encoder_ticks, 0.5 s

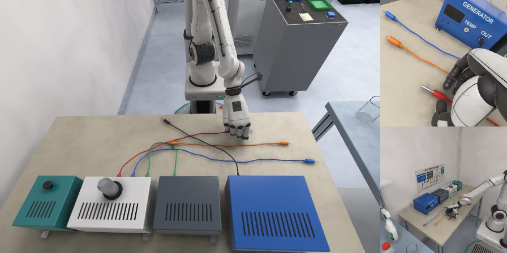R joints -21 -8 142 -27 11 41, 476 178 858, -2 15 -99, 100 5 -1, 12, tips 24 43 155, 25 91 157, 9 62 105, -14 57 94, -30 55 84. Torso joints 427. Base. Camera 955 -2 1564, -58 -7 -81, -3 100 -6
1809,1954,3669,1742,2175,2511,12,24,43,155,25,91,157,9,62,105,-14,57,94,-30,55,84,427,0,0,2048

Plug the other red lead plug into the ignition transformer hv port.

1803,1976,3674,1578,2153,2687,12,25,43,155,25,91,157,9,62,105,-14,57,93,-30,55,84,427,0,0,2048
